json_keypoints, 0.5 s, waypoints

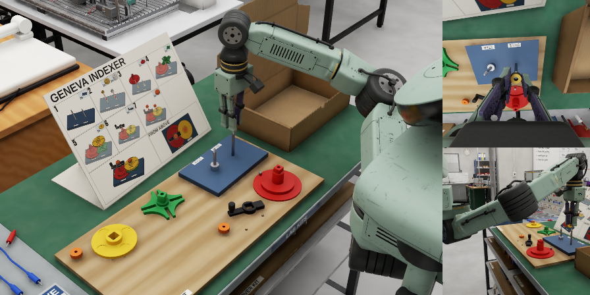R 714 -110 140, 0 0 -100, 1 -100 0, 20. Base. Camera -90 769 926, 56 -58 -59, -72 -69 0
{"arm": {"points": [713.5, -109.8, 259.9, 713.5, -90.3, 139.8, 713.8, -130.2, 140.0]}, "base": [0.0, 0.0, 0.000]}

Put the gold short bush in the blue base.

{"arm": {"points": [713.5, -109.8, 226.3, 713.6, -94.2, 106.3, 713.8, -126.4, 106.4]}}
